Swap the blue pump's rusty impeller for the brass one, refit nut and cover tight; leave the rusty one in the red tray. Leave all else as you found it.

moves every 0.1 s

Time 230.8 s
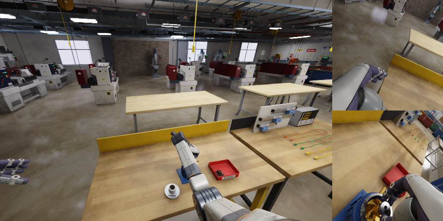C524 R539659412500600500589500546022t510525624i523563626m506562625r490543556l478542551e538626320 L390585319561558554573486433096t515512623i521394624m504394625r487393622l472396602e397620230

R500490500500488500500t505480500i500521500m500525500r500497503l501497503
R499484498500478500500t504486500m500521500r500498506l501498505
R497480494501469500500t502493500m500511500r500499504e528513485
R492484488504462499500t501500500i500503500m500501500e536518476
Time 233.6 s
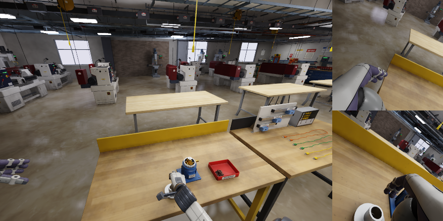C524 R508673373489593535492464593056t515511624i524583626m506582625r490540566l478539559e566646268 L390585319561558554573486433096t515512623i521394624m504394625r487393622l472396602e397620230

hold
R501505505495500498500t500504500i500499500m500498500l501500500
R501511512488498496500t501514499i500494499m500493499r500500498l501500499
R500519519478491491500t500506500i500497500m500497500r499500500l501500500
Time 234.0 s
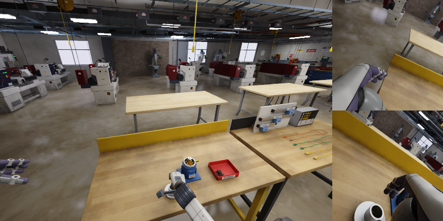C524 R508675375491595529491470595050t515515624i524581626m506580625r490540565l479539559e566646273 L390585319561558554573486433096t515512623i521394624m504394625r487393622l472396602e397620231

R500525520472483488500t500498500i500499500m500501500r500500501
R502528514478475490500l500500501
R502528506489472495500m500502500
R501523500497477499500
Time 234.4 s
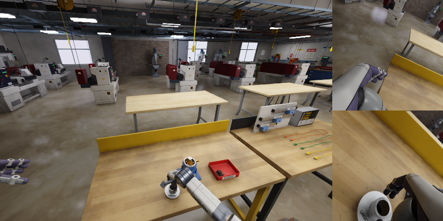C525 R509686379501600500460500592051t515514624i524580626m506581625r490540566l479539560e572638293 L390585319560559554573486433096t515512623i521394624m504394625r487393622l472396602e398620229

R500515499500486500500
R499508499500494501500
hold
hold
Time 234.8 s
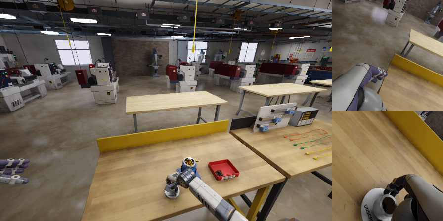C524 R509690380500600500449500586052t515514624i524580626m506581625r490540566l479539560e574636296 L390585319561558554573486433096t515512623i521394624m504394625r487393622l472396602e397620230

hold
hold
hold
hold
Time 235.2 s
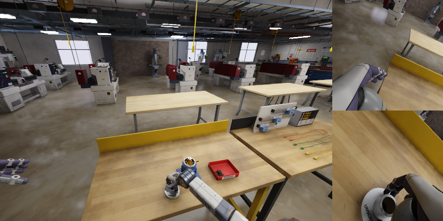C524 R509690380500600500449500586052t515514624i524580626m506581625r490540566l479539560e574636296 L390585319561558554573486433096t515512623i521394624m504394625r487393622l472396602e397620230

R500500499
hold
hold
R500500500
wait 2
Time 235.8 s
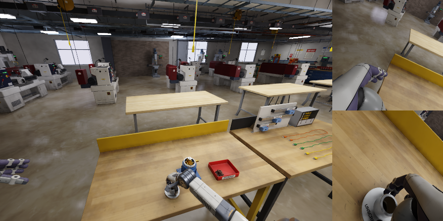C524 R509690379500600500449500586052t515514624i524580626m506581625r490540566l479539560e574636295 L390585319561558554573486433096t515512623i521394624m504394625r487393622l472396602e397620230

Rt500505500i500495500m500495500
hold
Rt500505500i500495500m500495500
Rt500504500i500494500m500495500
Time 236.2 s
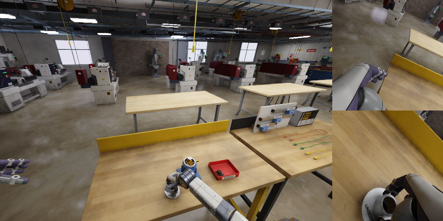C524 R509690379500600500449500586042t515518624i524575626m506575625r490540566l479539560e574636295 L390585319561558554573486433096t515512623i521394624m504394625r487393622l472396602e397620230

Rt500504500i500494500m500495500
Ri500499500m500495500
Rt500501500i500498499m501500500
Rt501509499i499494499m500497499r500500498l500500499
Rt501516497i499490498m500494498r500500497l501500497
Rt501515497
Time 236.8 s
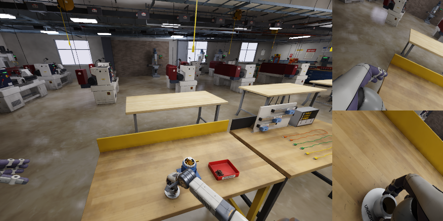C524 R509690379500600500449500586037t515520624i524572626m506572625r490540565l479539559e574636295 L390585319561558554573486433096t515512623i521394624m504394625r487393622l472396602e397620230

R500495500500497500500t501515497i499490498m500492498r500500497l501501497
R500487500500494500500r500500497l501500497
R500472500502486500500t502516497
R500457499505475501500t502519496i499489498m499492498r500500497l500500498
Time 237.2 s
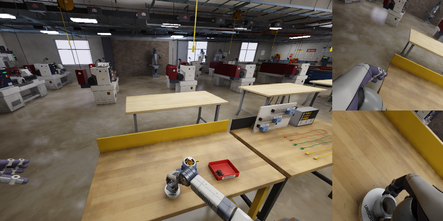C524 R509685379500600500441500581037t515520624i524572626m506572625r490540561l479539555e578634298 L390585319561558554573486433096t515512623i521394624m504394625r487393622l472396602e397620230

R503445500512470501500t502521495i499488497m499491497l500500498
R506439502521470502500t502522494i498487497r500501497l500500498
R514442509525477502500m500491497l500501498
R524448521524487502500r500501498
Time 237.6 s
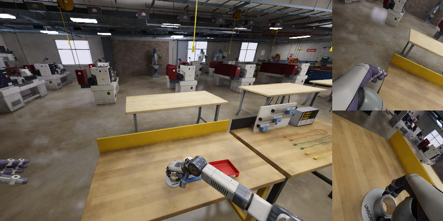C524 R511663381495597524416483551036t515521624i524572626m506571625r490541558l479540553e593621302 L390585319561558554573486433096t515512623i521394624m504394625r487393622l472396602e397620230

R534459534512494499500e523468511
R540470545496497496500
R540479548484495493500r499501499l500501499e492469542
R534485542480489493500e476482543
